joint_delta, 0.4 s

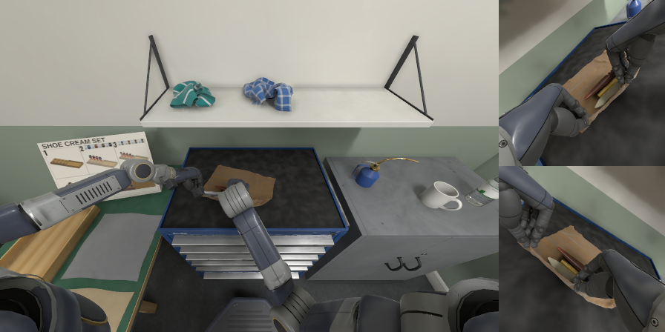R joints -60 26 21 97 -29 -85 37, 464 71 1007, 7 14 -99, 100 -7 6, 0, tips 16 41 126, 24 52 126, 4 48 126, -13 47 122, -28 49 109. L joints 64 82 -104 94 102 -38 -13, 500 197 1012, -7 -21 -97, -81 59 -6, 0, tips 14 -40 125, 20 -49 125, 4 -49 126, -13 -47 122, -28 -49 109. Torso joints 686. Base. Head 0 46. Camera 114 2 1549, 70 0 -72, 0 -100 0

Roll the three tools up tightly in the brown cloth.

R513519502495502494481500t501524491i495486495m501494497r500500500l500500500 L482505513485505491505500t503481493i500510496m501507497r500500500l500500500 B500500500
